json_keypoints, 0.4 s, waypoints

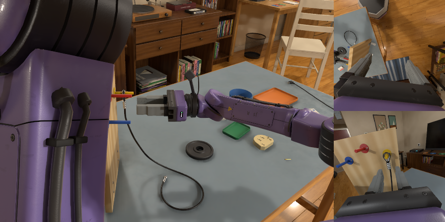R 680 60 1021, 17 98 -1, 98 -17 0, 34. L 477 361 1283, 0 0 -100, 0 100 0, 94. Camera -12 167 1437, 82 -21 -53, -23 -97 4
{"right": {"points": [659.0, -57.7, 1022.1, 653.2, 65.2, 1021.2, 706.7, 55.7, 1021.2]}, "left": {"points": [476.7, 361.0, 1403.0, 476.9, 418.1, 1283.0, 476.9, 304.1, 1282.9]}}

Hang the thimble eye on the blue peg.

{"right": {"points": [665.1, -14.4, 1018.0, 660.4, 108.6, 1018.6, 713.8, 98.6, 1018.4]}, "left": {"points": [476.4, 361.1, 1403.0, 476.6, 418.2, 1283.1, 476.6, 304.2, 1283.0]}}
